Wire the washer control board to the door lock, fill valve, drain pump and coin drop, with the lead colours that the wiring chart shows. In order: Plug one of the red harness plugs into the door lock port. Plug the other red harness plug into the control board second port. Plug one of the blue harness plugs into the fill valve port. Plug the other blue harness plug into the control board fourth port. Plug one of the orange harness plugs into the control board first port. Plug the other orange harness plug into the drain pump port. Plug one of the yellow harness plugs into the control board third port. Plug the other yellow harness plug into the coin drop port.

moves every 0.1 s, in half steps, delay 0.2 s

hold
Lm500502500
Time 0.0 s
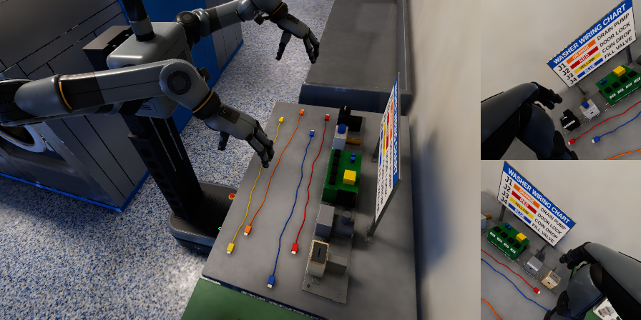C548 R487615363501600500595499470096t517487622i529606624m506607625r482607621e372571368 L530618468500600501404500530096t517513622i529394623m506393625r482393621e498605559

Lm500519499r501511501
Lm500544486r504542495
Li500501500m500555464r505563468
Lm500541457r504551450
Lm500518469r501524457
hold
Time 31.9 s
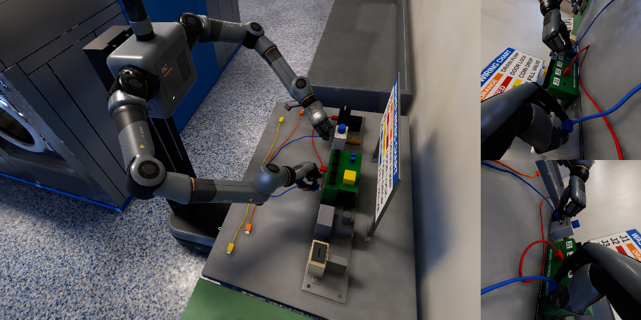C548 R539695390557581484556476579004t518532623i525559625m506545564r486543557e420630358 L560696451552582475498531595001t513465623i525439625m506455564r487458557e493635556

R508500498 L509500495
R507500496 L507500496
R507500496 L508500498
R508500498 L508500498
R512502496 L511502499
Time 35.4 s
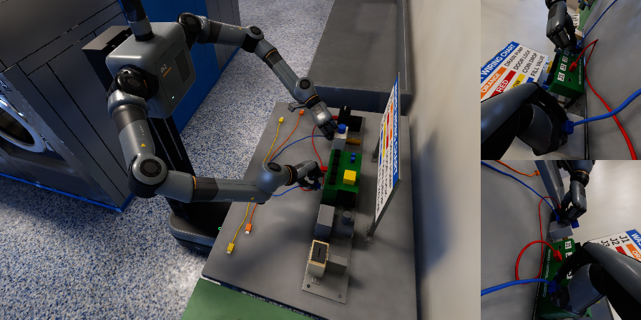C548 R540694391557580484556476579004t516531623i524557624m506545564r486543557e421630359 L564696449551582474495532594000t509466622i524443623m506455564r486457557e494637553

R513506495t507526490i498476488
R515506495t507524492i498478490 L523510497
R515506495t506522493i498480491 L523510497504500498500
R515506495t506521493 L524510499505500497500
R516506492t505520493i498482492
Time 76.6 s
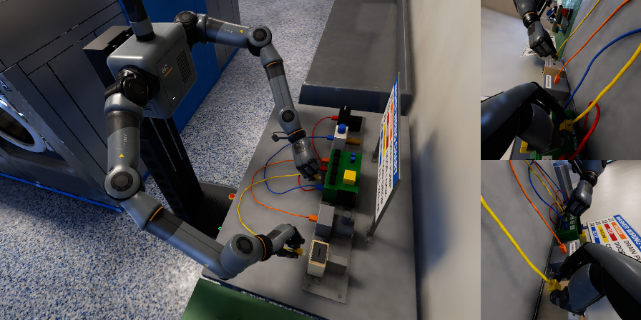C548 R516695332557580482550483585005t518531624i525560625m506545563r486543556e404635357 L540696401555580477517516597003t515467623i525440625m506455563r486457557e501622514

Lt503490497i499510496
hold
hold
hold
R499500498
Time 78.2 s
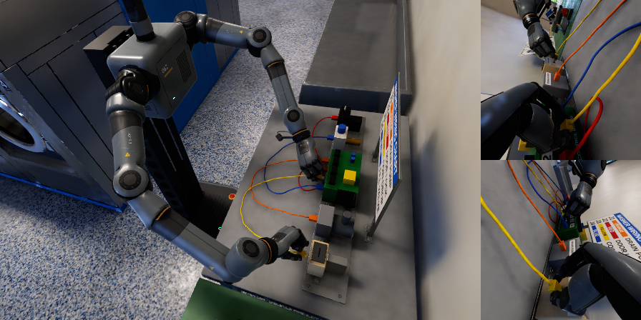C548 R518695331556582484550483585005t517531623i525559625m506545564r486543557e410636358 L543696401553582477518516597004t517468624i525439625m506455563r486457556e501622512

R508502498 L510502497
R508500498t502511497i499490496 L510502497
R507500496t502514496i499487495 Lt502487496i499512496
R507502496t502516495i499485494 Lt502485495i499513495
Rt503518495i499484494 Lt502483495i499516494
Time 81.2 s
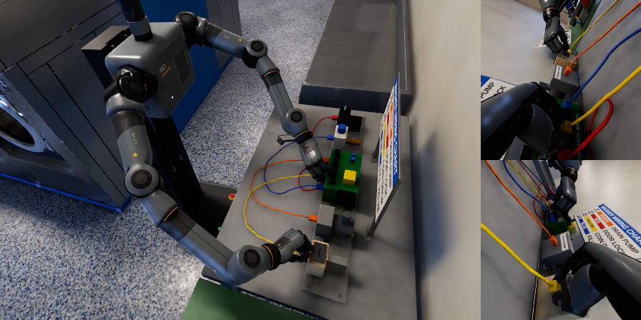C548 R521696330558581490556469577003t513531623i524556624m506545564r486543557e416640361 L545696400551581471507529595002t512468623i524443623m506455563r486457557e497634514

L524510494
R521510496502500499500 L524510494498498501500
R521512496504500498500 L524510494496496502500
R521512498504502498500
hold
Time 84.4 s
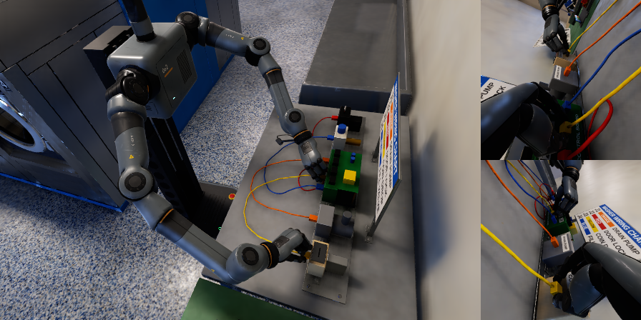C548 R520696331558581489556470577006t511529623i525559624m506545564r486543557e410639359 L544696400551581473506528596006t510470623i525440624m506455563r486457557e498633516

Rt505494501i501508501m500498507r500498506 Lt505504500m500502507r500501505
Rt504496501m500499508r500498507 Lt505502501m500502507r500501505
Rt503499501m500500506r500499506 Li500499501m500500506r500501505
Ri500501500 Lm500500505r500501505
Rm500500502 Lt501500500r500501504
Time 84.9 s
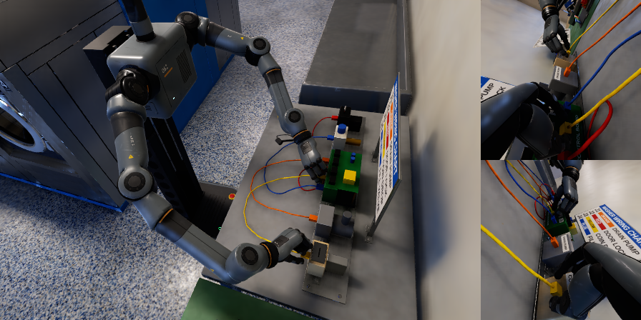C548 R520695331558581489556470577017t515523624i525568625m506543571r487540563e410639359 L544696400551581473506528596012t515474623i525434624m506457570r487458562e498632516

R496494502r500500501 L496494502m500500502
R488486504m500500501 L488486504
R478476509 L477476507i500499500
R467468515 L466466513
R456458515 L457456517
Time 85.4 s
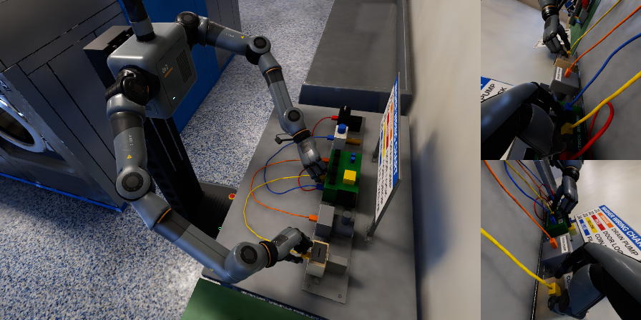C548 R518693331558581489556470577017t516523624i525569625m506543574r487540566e406637358 L543694400551581473506528596012t516474623i525434625m506457575r487460567e500629518

R447452520 L449450519
R444448522 L445448519
R444448522 L445448519
R449452519 L449452519
R455460518 L454458516
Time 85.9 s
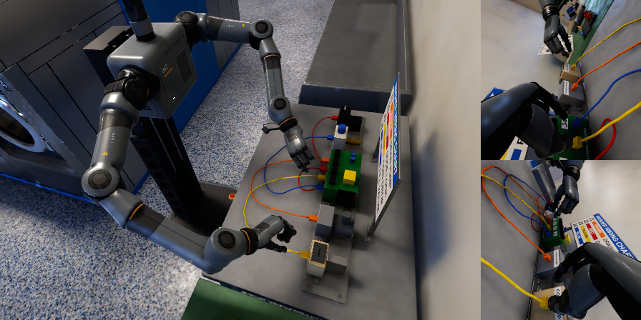C548 R505681336558581488557471577017t517523624i526569625m506544575r487540566e387625354 L529681405552581473506528596013t517474623i525433625m506457575r487460567e504616526

R464468514 L464468514e502464513
R472474512 L471474510e501472511
R481484507 L480482505e501486506
L493494504500500500500e501492502
R500496500
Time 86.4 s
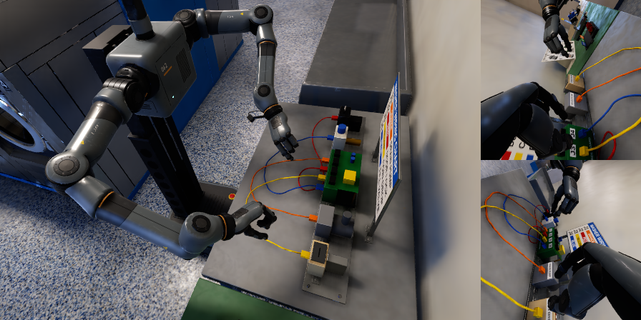C548 R494671340558581489556471577017t517523624i526569625m506544575r487540566e377615355 L519672409551581473506528596013t517474623i525433625m506457575r487460567e504608530

hold
hold
hold
hold
L497500499
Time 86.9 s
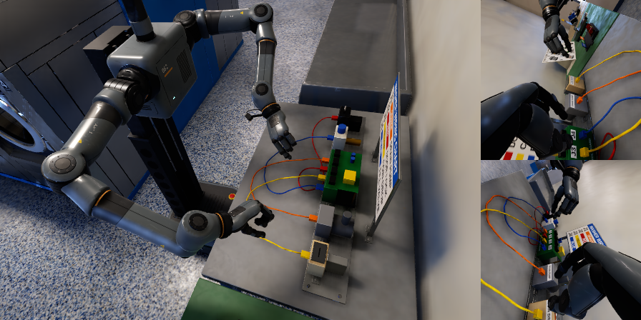C548 R494670340558581489556470577017t517523624i526569625m506544575r487540566e377615355 L518671410551581473506528596013t517474623i525433625m506457575r487460567e504607530

hold
hold
R500500500
hold
hold
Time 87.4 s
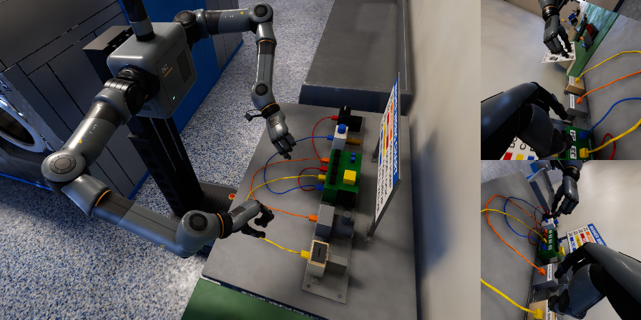C548 R494670340558581489556470577017t517523624i526569625m506544575r487540566e377615355 L518671409551581473506528596013t517474623i525433625m506457575r487460567e504607529

hold
hold
hold
hold
hold
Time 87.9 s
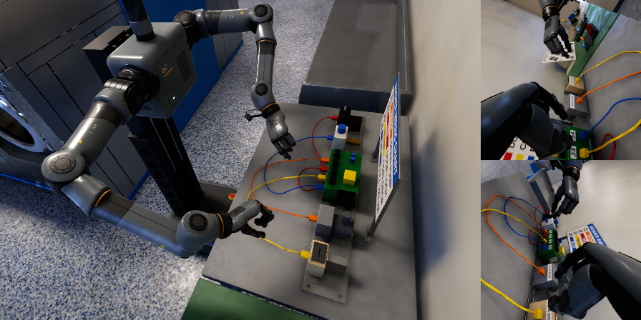C548 R494670340558581489556470577017t517523624i526569625m506544575r487540566e377615355 L518671409551581473506528596013t517474623i525433625m506457575r487460567e504607529

done
